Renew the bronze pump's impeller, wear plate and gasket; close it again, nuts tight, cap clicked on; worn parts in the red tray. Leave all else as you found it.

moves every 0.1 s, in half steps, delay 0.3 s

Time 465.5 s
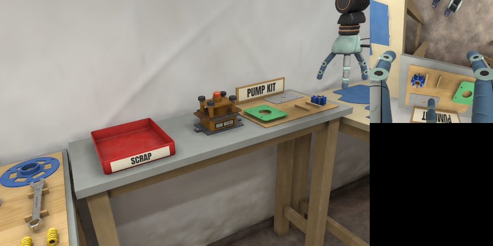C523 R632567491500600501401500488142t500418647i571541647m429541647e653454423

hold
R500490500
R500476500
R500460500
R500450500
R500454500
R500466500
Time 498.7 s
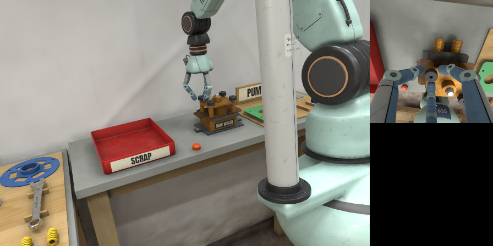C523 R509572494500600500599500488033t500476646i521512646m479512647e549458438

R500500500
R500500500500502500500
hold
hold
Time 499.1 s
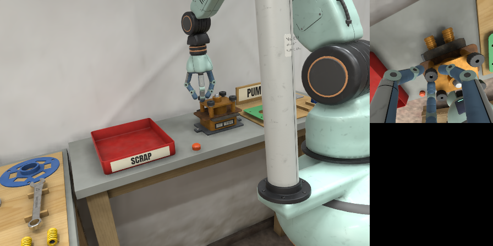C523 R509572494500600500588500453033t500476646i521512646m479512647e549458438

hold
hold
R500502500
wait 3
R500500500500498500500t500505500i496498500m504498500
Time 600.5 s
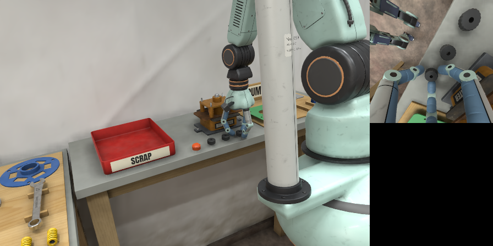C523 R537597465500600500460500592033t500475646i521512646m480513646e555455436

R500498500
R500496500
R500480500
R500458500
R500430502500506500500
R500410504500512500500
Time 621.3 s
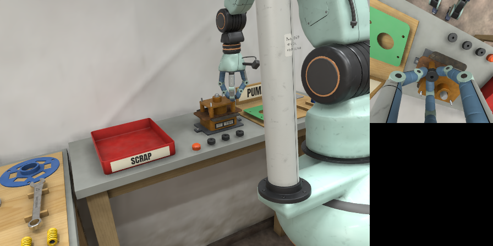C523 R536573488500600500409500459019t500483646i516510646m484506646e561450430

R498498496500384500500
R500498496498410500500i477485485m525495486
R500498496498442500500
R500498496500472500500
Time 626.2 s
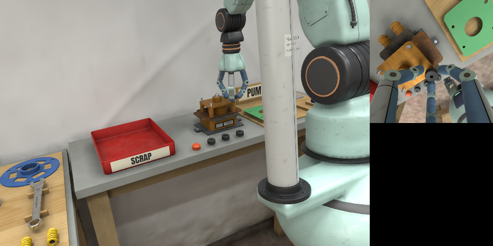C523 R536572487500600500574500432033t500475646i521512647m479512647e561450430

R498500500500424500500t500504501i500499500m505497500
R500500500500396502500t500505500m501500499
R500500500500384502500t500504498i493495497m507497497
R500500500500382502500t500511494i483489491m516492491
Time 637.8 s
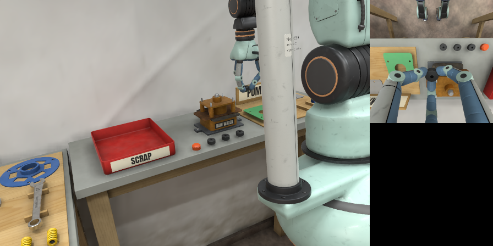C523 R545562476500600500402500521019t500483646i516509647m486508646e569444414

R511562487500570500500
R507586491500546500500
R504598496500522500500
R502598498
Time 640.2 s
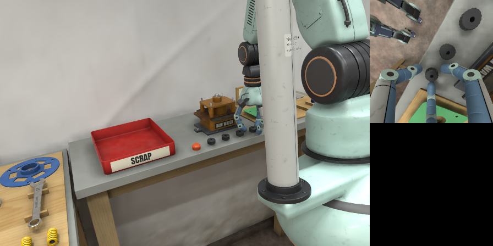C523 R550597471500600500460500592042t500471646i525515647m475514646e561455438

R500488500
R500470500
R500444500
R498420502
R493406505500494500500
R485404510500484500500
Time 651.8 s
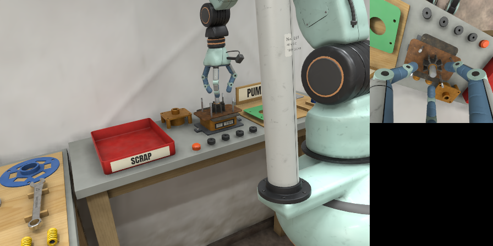C523 R524569490500600500404500471060t500462647i532519646m467519647e557452432

R500526500
R500516500
hold
hold
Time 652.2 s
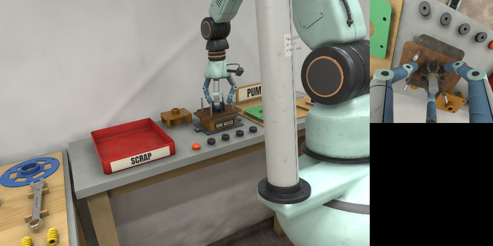C523 R524579490500600499404500472060t500462647i532519646m467519647e555455437

hold
Rt500505500i496498500m505497499
hold
Rt500505500i496498500m501499500
Rt500505500i496498500
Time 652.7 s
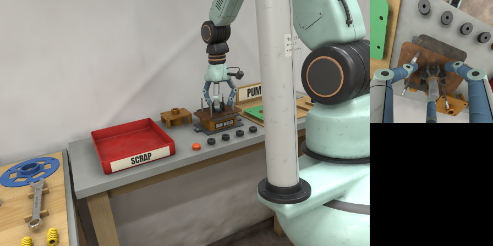C523 R524581490500600499404500472060t500462647i532519646m467519647e554456438

Rt500505500i496498500
Rt500505500i496498500
Rt500505500i496498500
Rt500505500i496498500
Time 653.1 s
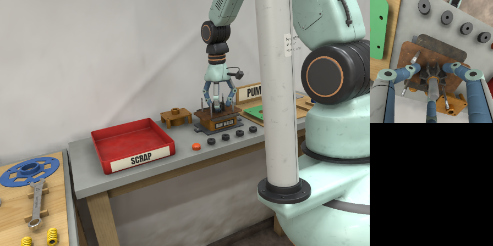C523 R524581490500600499404500472052t500468647i528517646m468519647e554456438

Rt500502500i496498500
Rt500500499i496497500
R500500500i496497500
Ri496497500
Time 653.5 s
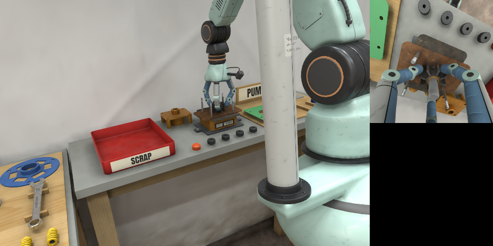C523 R524581490500600499404500472046t500473647i524514646m468519647e554456438

Ri499500500
Rt500506499i493496497m509495498
Rt500512496i486492493m516490494
Rt500515494i481489489m521487491
R500492502i483490491m517489493
R502476504t500510496i483490491m515489494
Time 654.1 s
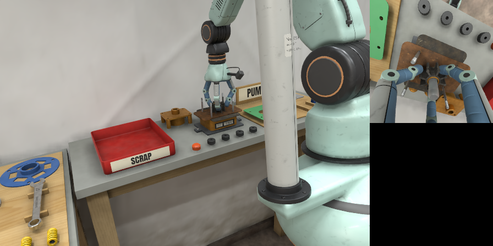C523 R524581490500600499404500472042t500473646i520512647m468519647e554456438

R502460502t500508497
R502450502i483491491m515489494
R502448502t500509497i482490490m516489493
R502450504
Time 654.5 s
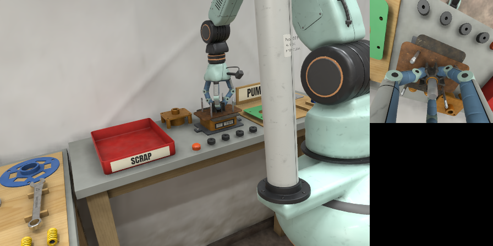C523 R524580490500600499404500472026t500483643i516509645m477516645e554456437

R502448504i482490490
R502448502t500510496i481490490m517489492
R502446502i481490489
R502444502t500511495i481490489
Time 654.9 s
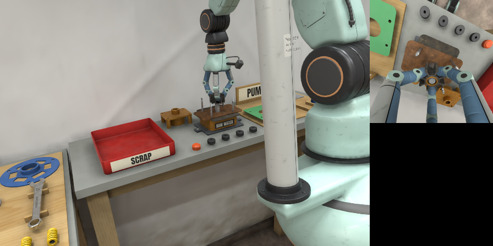C523 R524571490500600499404500472025t500483644i516509646m477515646e557453432

R491450495502504500500
R474470481500506500500t500507497i486493493m513493495
R451484468500510498500t500508497i484492492m515492494
R428494456500514498500t500510496i482491491m517491493
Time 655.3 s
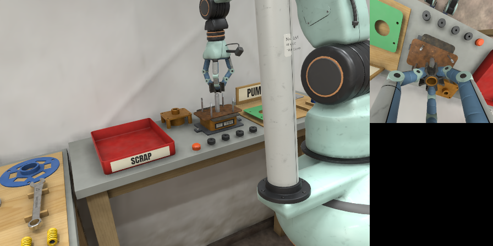C523 R524560490500600500404500472025t500483645i515508646m477514646e560450427

R416500444500516500500t500511495i481490489m519490491
R414500440500518502500
R414500440500518502500t500512494i480490488
R412500442498518500500
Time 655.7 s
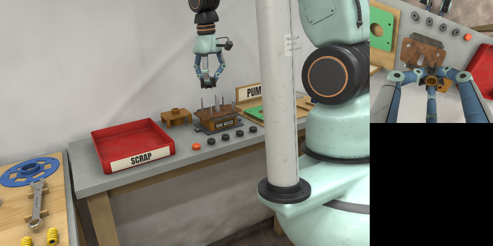C523 R514556484501600500402501480025t500483645i515508646m477514646e558449424

R408500441498518500500
R410500442500518502500
R412502440500518502500
R414506442500518502500
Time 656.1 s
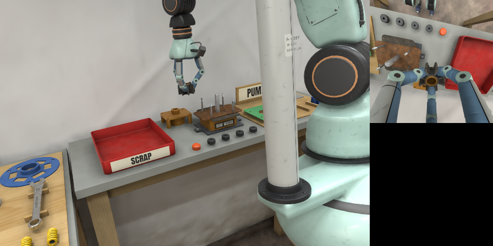C523 R495556471501600500400501493024t500483645i515508646m477514646e552450422

R419522447500516502500
R427548452500514502500
R447574466498510500500
R470594481498506500500m520491492
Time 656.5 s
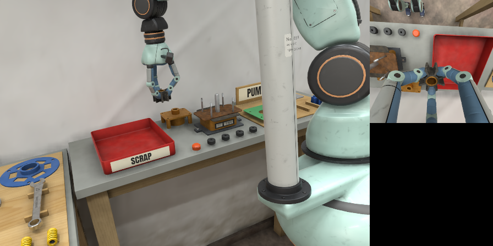C523 R475557458501600500400501507024t500484645i515508646m477514646e542453421

R489602493
R498598498
R502582500
R502562502
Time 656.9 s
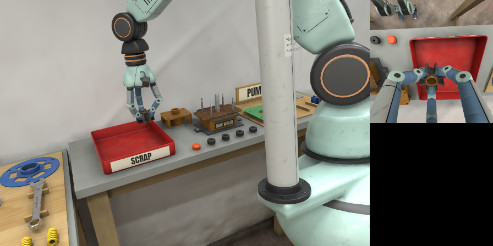C523 R463572450501600499401501515024t500484645i515508646m477514646e529461423

R502540502
R502526500t500509496i482492490m517493492
R502516500t500508497i484493492m515494494
R500506500t500509496i482492490m517493492
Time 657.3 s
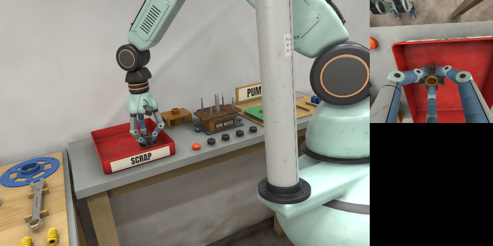C523 R463590449501600499401501515024t500484645i515508646m477515646e521468427

Rt500511495i480491489m519492491
Rt500512494i479491488m519491491
hold
R500502500t500506497i489495495m510495496
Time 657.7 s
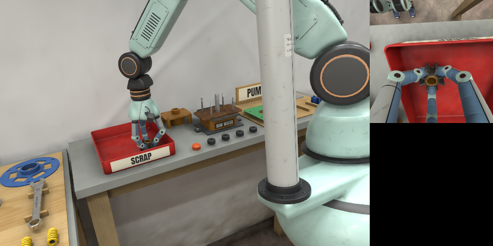C523 R463594450500600499401500515025t500483645i515508646m477515646e520470428

R500504500t500499500i500499500m500500501
R500506500t500497500i502501500m498501500
R500506500t500496500i503502500m497502500
R500508500500500500500t500487501i512508500m491505500
R500510500t500471501i526516499m477512500
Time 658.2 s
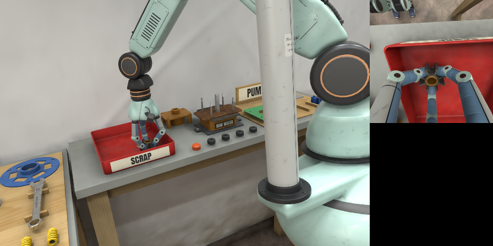C523 R463594449500600500401500515026t500483645i516508647m477515646e520470428

R500510500t500455499i540525497m462520498
R500506500t500461500i536521499m459522497
R500486500t500478500i521512500m480511499
R500458500t500493501i508504501m498501501
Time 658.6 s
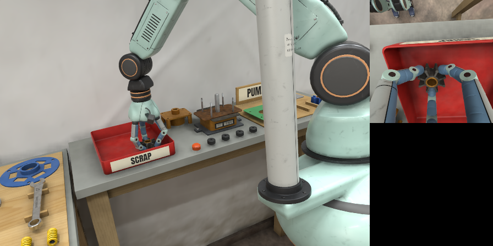C523 R463595449500600500401500515048t500470646i526514647m469519646e519470428

R502428502i500500501
R504410502t500499500
R513404508500498500500
R528404517500494500500
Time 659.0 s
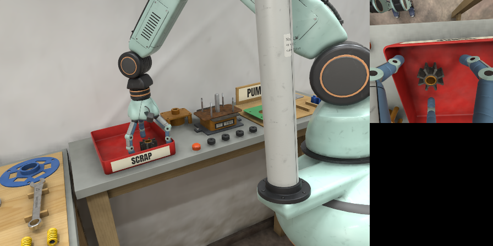C523 R463592449500600500401500515122t500434646i559534646m437537645e521469427

R549422532500490500500
R568446544498486498500
R581468549498484498500
R585486554500484500500
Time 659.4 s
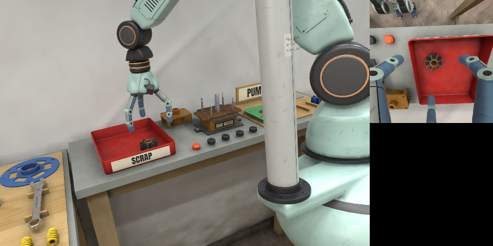C523 R466571451499600500401499513118t500433646i558533647m442534647e532459423

R587496554500484500500
R587500554500484498500
R587502554500482498500
R587500554500482498500
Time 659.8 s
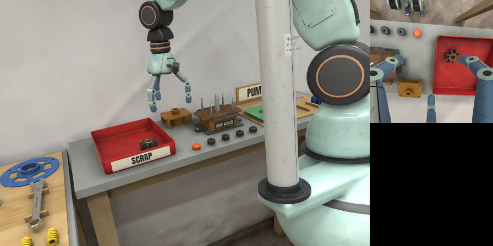C523 R482563462499600499400499502118t500433646i558533647m442534647e544453423

R589500554502484500500
R587500554502484500500
R587500554500482498500
R587500554500482498500
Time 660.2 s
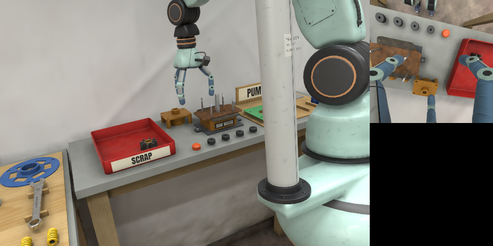C523 R502563474500600499401500488118t500433646i558533647m442534647e553451425

R588500556500484498500
R589500554500484498500
R585506554502482500500
R581512551502484500500
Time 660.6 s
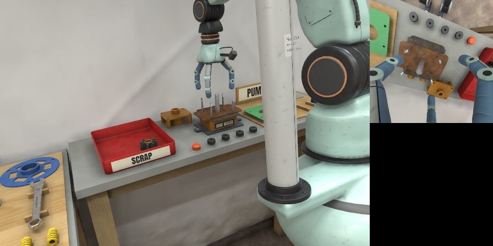C523 R521563486499600499403499476118t500433646i558533647m442534647e559450427

R566534542500488498500
R545564529500492498500
R523580515502494498500
R508578505
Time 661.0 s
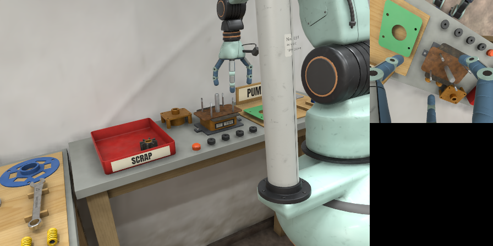C523 R540564497499600499407499464118t500433646i558533647m442534647e563451431

R500566500
R498550498
R500538500
R500530500
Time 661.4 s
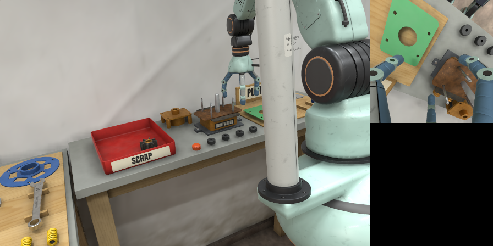C523 R546580501500600500409500459118t500433646i558533647m442534647e562456442

R500522498
hold
R500502500
hold
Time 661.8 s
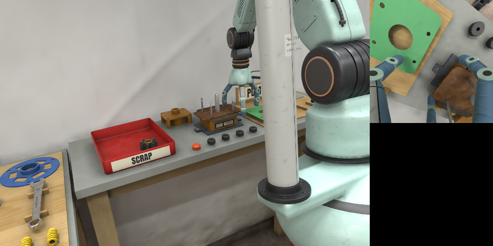C523 R546589501500600500409500459118t500433646i558533647m442534647e560460447

hold
Rt500511500i490494500m510494500
R498500500
Ri490494500m510494500
Rt500505500i496498500m504498500
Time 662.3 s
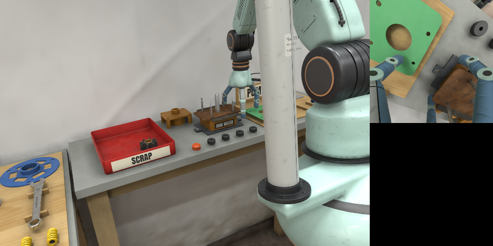C523 R546590501500600500409500459117t500433646i557533647m442534647e560461448

Rt500504500i496498500m504498500
Rt500502500i499500500m501500500
Rt500498501i493496500m507496500
Rt500504500i486492498m515492498
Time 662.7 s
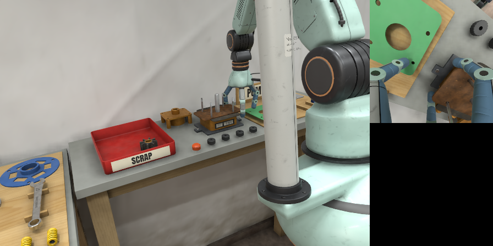C523 R546590501500600500409500459094t500445646i547527647m452528647e560461448

Rt500512499i479488496m521488496
Rt500516498i482490496m518490496
Rt500499500i509507501m491506501
R498500498i516512503m483512503
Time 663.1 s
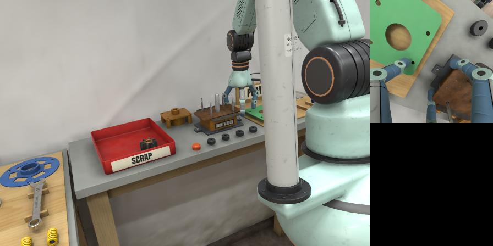C523 R546590501500600500409500459079t500447647i539522646m461522646e560461448

R496500498t500491501i519515502m481514502
R496500498i513510500m487510500
Ri505504500m497502500
R498500500i497498500m503498500
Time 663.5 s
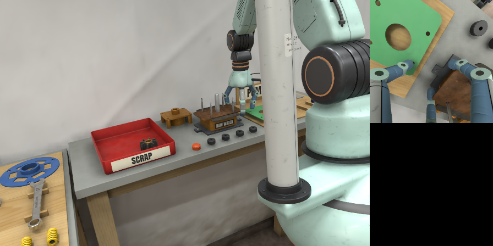C523 R546590501500600500409500460083t500451646i543524647m457524647e560461448

R496500500i494496500m506496500
R496500498
Ri497497500
Ri497498500m502499500
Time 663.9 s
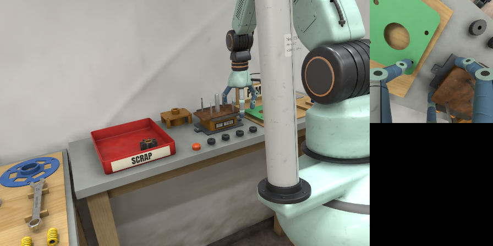C523 R545590501500600500409500459093t500449647i549529647m452528647e560461447

R498498500m503499500
Ri496499500
R498500500
Rm504499500
R500494500
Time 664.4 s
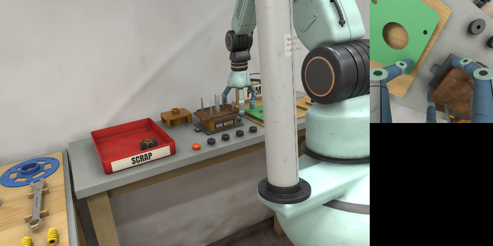C523 R545590500500600500409500460089t500449647i546526647m453526647e560461447

R500484498i496500500
R500476498m504500500
R500472500i495500500
R496476500m505500500
R489484495i495500499
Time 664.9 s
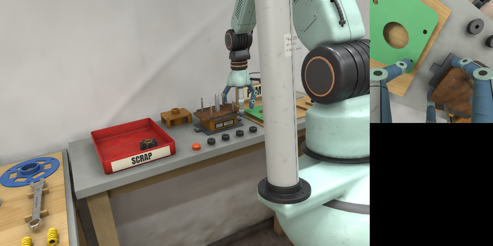C523 R544589500500600500409500460088t500448647i546525647m454525647e560460446

R483490494m505501500
R477494491m506502500
R481496492i493503500
R489498495m507503500
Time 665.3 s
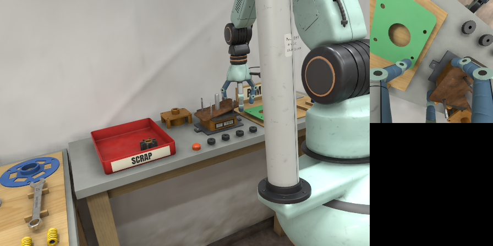C523 R544584500500600500409500460088t500448647i546524647m454524647e560458443

Ri491503500m508504500
Ri490503500m509504500
Ri490504500m509504499
R492496497i489504500m510504499
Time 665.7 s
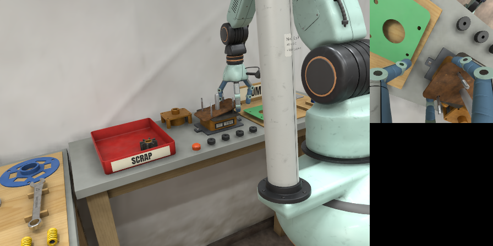C523 R541584499501600500409501460089t500448647i548524646m453524647e559458443

R483496492i488505500m510505499
R473498489m511505499
R469498487i487504499m512505499
R471498487i486504499m513504499
R471498489i485504499m514504499
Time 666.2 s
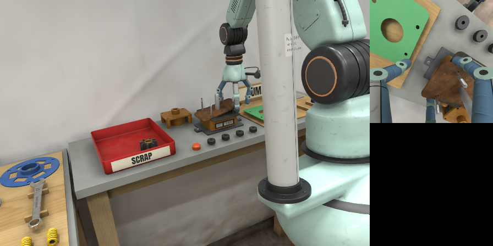C523 R539584498501600500409501460090t500448647i548525647m452525647e559458442

R471498489i483504498m515504499
R473500489m516503499
R479500490i484502498
Ri485501499m513501500
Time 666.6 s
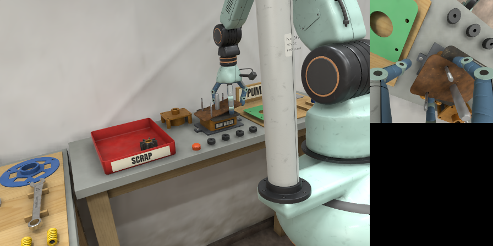C523 R534584496501600500409501460092t500449647i549526647m452526646e556458442

hold
R496498500i487500499m511501500
Ri488500500
Rt500494500
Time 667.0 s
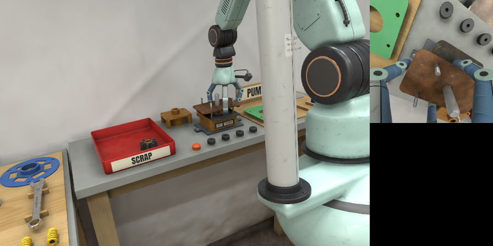C523 R530584494500600500409501460087t500449647i543528646m457527646e555458441

hold
Ri489499499
hold
Rt500499500
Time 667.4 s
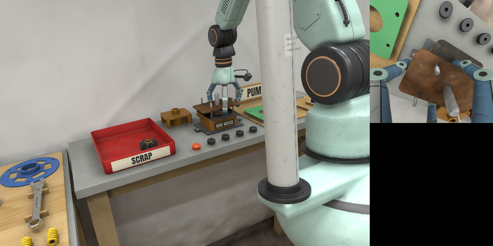C523 R530584494500600500408500460086t500448647i543528646m457527646e555458441

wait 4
R498500500
hold
hold
R488500497
R481500492
R479498492
R481496492
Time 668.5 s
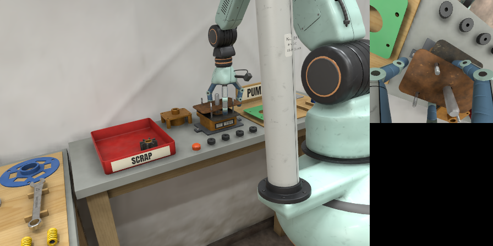C523 R530584494500600500408500460089t500442647i542527646m457527646e555458441

R490492497t500503500
R500488500t500508500i490503499
R506484503t500511501
R508478503t500512501m510501499
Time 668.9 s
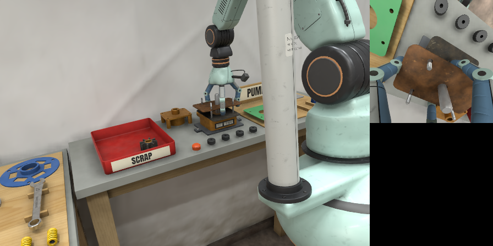C523 R527584493500600500408500460090t500437646i541524646m458525646e554458440

R506472503t500511501
R502466502t500507501i491498500m510496500
R500464500
R498462500
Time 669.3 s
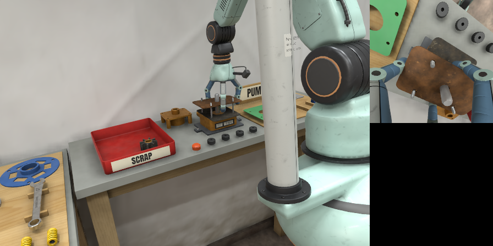C523 R529581493500600500409500459088t500444647i541529646m458529646e555457439

R500466500
R500472500
R500482500
hold
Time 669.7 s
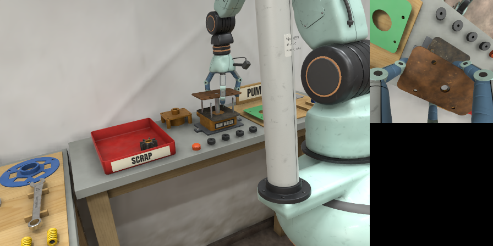C523 R529573494500600500409500459089t500445648i541529646m458529646e557454435

hold
hold
R496482498498504500500
R489468495498510500500
R471474489500520502500
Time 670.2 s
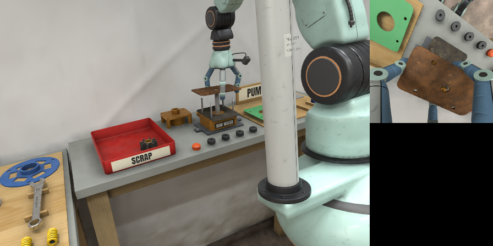C523 R529570494500600500409500460089t500445648i541529646m458529646e558453433

R456490481500530502500
R444498478500538500500
R440498477500542500500
R438498475500542500500
